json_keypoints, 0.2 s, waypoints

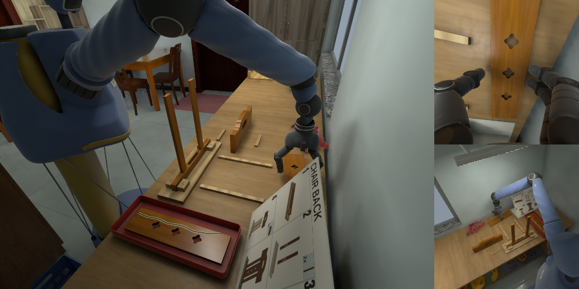R 720 -686 48, 0 0 -100, 81 -58 0, 87, tips 0 -56 177, 15 54 178, -15 54 178. Base. Camera 229 -1143 587, 30 78 -55, 92 -40 -6
{"arm": {"points": [720.2, -686.3, 167.9, 676.4, -655.0, 47.9, 763.5, -717.8, 47.8], "thumb": [0.0, -55.7, 176.8], "index": [15.2, 54.2, 178.2], "middle": [-15.2, 54.1, 178.2]}, "base": [0.0, 0.0, 0.000]}

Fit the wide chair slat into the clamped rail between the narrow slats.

{"arm": {"points": [719.9, -687.3, 168.0, 677.8, -655.5, 47.5, 764.8, -718.9, 48.5], "thumb": [0.0, -56.0, 176.8], "index": [15.2, 53.8, 178.2], "middle": [-15.2, 53.7, 178.1]}}
